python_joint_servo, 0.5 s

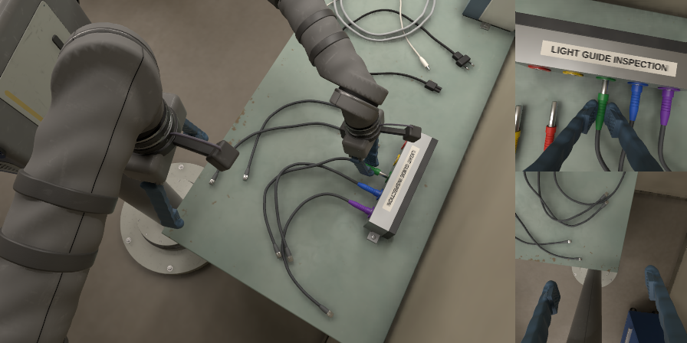R joints 111 40 -78 116 -112 132 -146, 391 -139 327, 0 0 -100, 0 -100 0, 124. L joints 87 15 -101 65 -119 75 -166, 708 52 43, 29 -10 -95, -32 -95 0, 10. Camera 570 -287 829, -13 33 -93, 98 21 -7
right.servo_j([1.937, 0.691, -1.364, 2.031, -1.947, 2.298, -2.550])
right.gripper.move(0.124)
left.servo_j([1.524, 0.259, -1.754, 1.129, -2.075, 1.313, -2.903])
left.gripper.move(0.010)

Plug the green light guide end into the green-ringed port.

right.servo_j([1.937, 0.692, -1.365, 2.030, -1.947, 2.298, -2.551])
left.servo_j([1.512, 0.185, -1.744, 0.973, -2.039, 1.306, -2.990])
left.gripper.move(0.000)
